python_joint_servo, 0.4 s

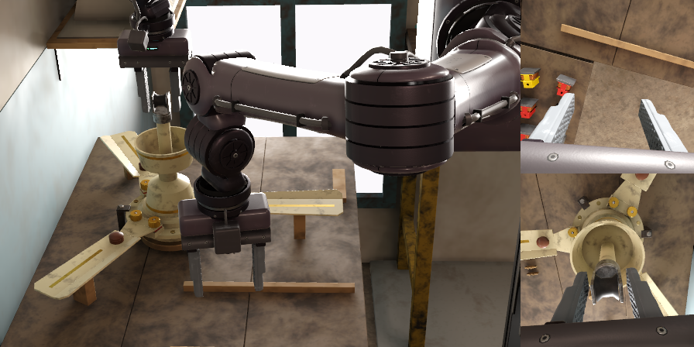R joints 123 15 -125 84 -68 34 -115, 543 -94 254, 0 0 -100, 100 0 0, 39. L joints 119 62 -124 121 -76 7 -114, 404 275 173, 0 0 -100, -98 -18 0, 67. Torso joints 754. Base. Camera 290 1168 861, 6 -86 -50, -100 -6 -3
right.servo_j([2.141, 0.269, -2.173, 1.468, -1.195, 0.589, -2.001])
right.gripper.move(0.039)
left.servo_j([2.083, 1.080, -2.166, 2.109, -1.333, 0.129, -1.987])
left.gripper.move(0.067)
torso.move(0.754)
base.move(0.000, 0.000, 0.000)

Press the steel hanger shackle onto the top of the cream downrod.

right.servo_j([2.178, 0.270, -2.167, 1.463, -1.224, 0.623, -2.019])
left.servo_j([2.082, 1.081, -2.166, 2.109, -1.332, 0.128, -1.987])
